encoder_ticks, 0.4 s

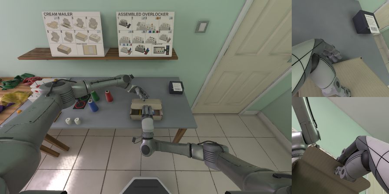R joints 28 20 -79 83 -95 -90 114, 541 4 928, 100 -1 -4, 4 1 100, 0, tips 17 43 133, 25 56 135, 8 57 134, -11 57 132. L joints 67 36 -77 73 115 -43 48, 685 3 872, -53 -70 -48, -80 23 55, 82, tips 11 -2 134, 25 -101 135, 7 -101 135, -12 -101 131. Torso joints 750. Base. Head 0 46. Camera 136 1 1449, 69 0 -72, 0 -100 0
2371,2276,1150,2995,967,1028,3347,0,17,43,133,25,56,135,8,57,134,-11,57,132,2813,2456,1177,2875,3356,1564,2590,82,11,-2,134,25,-101,135,7,-101,135,-12,-101,131,750,0,0,2048,2049,2570

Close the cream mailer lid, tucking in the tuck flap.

2393,2210,1153,2776,868,920,3478,0,21,79,114,21,36,124,6,46,129,-11,49,128,2809,2448,1183,2869,3355,1556,2569,82,10,-3,134,25,-101,135,7,-101,135,-12,-102,132,749,0,0,2048,2049,2570
